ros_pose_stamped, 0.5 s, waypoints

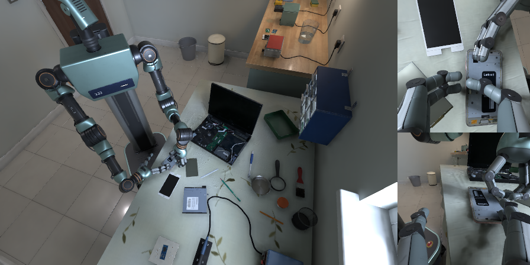R 426 83 766, -43 87 -23, 88 47 12, 126, tips 0 -75 146, 12 74 147, -12 74 147. L 490 174 769, 7 -35 -93, -89 -45 10, 6, tips 0 12 130, 12 -11 130, -12 -11 130. Camera 1062 112 1804, -56 21 -80, 42 91 -5
right_pose: {position: {x: 0.4255, y: 0.0833, z: 0.7659}, orientation: {x: -0.371, y: -0.691, z: -0.358, w: 0.507}}
right_gripper: {position: 0.1261}
right_thumb: {thumb_x: 0.0000, thumb_y: -0.0750, thumb_z: 0.1455}
right_index: {index_x: 0.0115, index_y: 0.0736, index_z: 0.1467}
right_middle: {middle_x: -0.0115, middle_y: 0.0739, middle_z: 0.1465}
left_pose: {position: {x: 0.4904, y: 0.1736, z: 0.7688}, orientation: {x: 0.841, y: -0.509, z: 0.126, w: 0.134}}
left_gripper: {position: 0.0058}
left_thumb: {thumb_x: 0.0000, thumb_y: 0.0124, thumb_z: 0.1295}
left_index: {index_x: 0.0115, index_y: -0.0107, index_z: 0.1303}
left_middle: {middle_x: -0.0115, middle_y: -0.0105, middle_z: 0.1304}

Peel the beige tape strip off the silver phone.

right_pose: {position: {x: 0.4228, y: 0.0807, z: 0.7563}, orientation: {x: -0.399, y: -0.682, z: -0.327, w: 0.518}}
right_thumb: {thumb_x: 0.0000, thumb_y: -0.0749, thumb_z: 0.1456}
right_middle: {middle_x: -0.0115, middle_y: 0.0751, middle_z: 0.1464}
left_pose: {position: {x: 0.4922, y: 0.1728, z: 0.7828}, orientation: {x: 0.841, y: -0.509, z: 0.125, w: 0.135}}
left_gripper: {position: 0.0054}
left_thumb: {thumb_x: 0.0000, thumb_y: 0.0124, thumb_z: 0.1294}
left_index: {index_x: 0.0115, index_y: -0.0109, index_z: 0.1310}
left_middle: {middle_x: -0.0115, middle_y: -0.0112, middle_z: 0.1307}
